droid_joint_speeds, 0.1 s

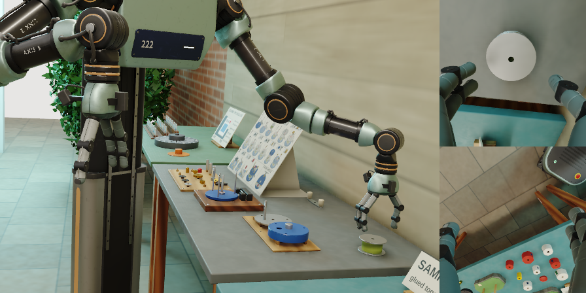R joints 0 54 125 59 -108 -91, 384 -370 309, 3 0 -100, -50 87 -1, 126, tips 0 -75 146, 12 74 147, -12 74 147. L joints 26 24 54 21 -82 -131, 525 449 84, 0 0 -100, 46 89 0, 86, tips 0 52 146, 12 -51 147, -12 -51 146. Torso joints 890. Base. Camera 1141 -884 519, -67 72 -18, 72 69 7

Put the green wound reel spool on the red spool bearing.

[-0.01, 0.01, 0.01, 0.01, 0.01, 0.01, 0.00, 0.000, 0.000, 0.000, 0.000, 0.000, 0.000, 0.000, 0.000, 0.000, -0.21, 0.06, 0.20, 0.09, 0.01, 0.04, 0.31, 0.000, 0.000, 0.000, 0.000, 0.000, 0.000, 0.000, 0.000, 0.000, 0.000, 0.000, 0.000, 0.00]
